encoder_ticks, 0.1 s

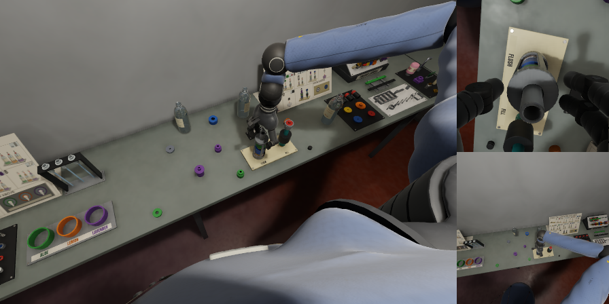R joints 86 59 -111 119 -70 -13 135, 590 -359 147, 0 0 -100, 98 21 0, 67, tips 0 -46 177, 15 45 178, -15 44 179. Torso joints 908. Base. Head -21 57. Camera 122 -34 891, 51 -19 -84, -36 -93 0
3029,2720,789,3397,1251,1899,3589,67,0,-46,177,15,45,178,-15,44,179,908,0,0,2048,1811,2693

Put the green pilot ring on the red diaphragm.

3033,2721,792,3399,1247,1902,3591,67,0,-46,177,15,44,178,-15,44,179,908,0,0,2048,1813,2693
